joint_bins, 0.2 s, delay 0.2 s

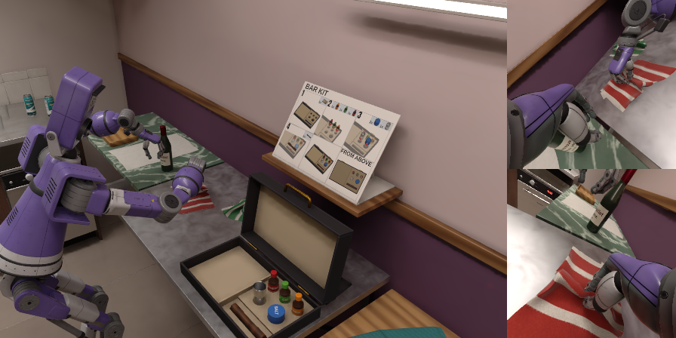R joints 88 11 -56 65 70 -67 -31, 597 51 17, 0 0 -100, 33 94 1, 5, tips 15 30 125, 22 48 125, 4 52 126, -12 55 121. L joints 86 68 -49 113 74 -70 17, 515 255 147, -1 0 -100, -91 41 0, 25, tips 15 -27 125, 21 -67 125, 4 -67 125, -13 -67 122. Torso joints 412. Base. Camera -170 -1491 1077, 51 71 -48, 81 -59 0

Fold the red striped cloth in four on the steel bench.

131 130 129 134 128 123 133 0 129 141 124 127 122 125 128 127 126 128 127 128 128 129 128 129 128 128 128 66 128 128 128 128 128 128 128 128 128 128 128 128 128 128 128 128
